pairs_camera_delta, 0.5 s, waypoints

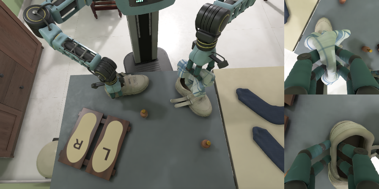R -126 -12 819, 6 39 92, -23 -89 39, 0, tips 19 -6 130, 19 10 131, -19 7 131, -19 -8 130. L 213 -79 619, 11 57 82, -85 47 -22, 0, tips 19 5 132, 19 -9 132, -19 -7 133, -19 7 132. Base. Camera 795, -6 -39 -92

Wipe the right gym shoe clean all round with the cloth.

R: position x=-10 y=-24 z=-21 rotation rx=+0.9 ry=+4.1 rz=+9.5 thumb thumb_x=+0 thumb_y=+24 thumb_z=-16 index index_x=+0 index_y=-37 index_z=-27 middle middle_x=+0 middle_y=-34 middle_z=-27 ring ring_x=+0 ring_y=+35 ring_z=-27 | L: position x=-41 y=-24 z=+19 rotation rx=-2.0 ry=-9.6 rz=-4.8 thumb thumb_x=+0 thumb_y=-31 thumb_z=-21 index index_x=+0 index_y=+42 index_z=-32 middle middle_x=+0 middle_y=+40 middle_z=-32 ring ring_x=+0 ring_y=-40 ring_z=-32 | base forward=+0 left=+0 turn_left=+0.0
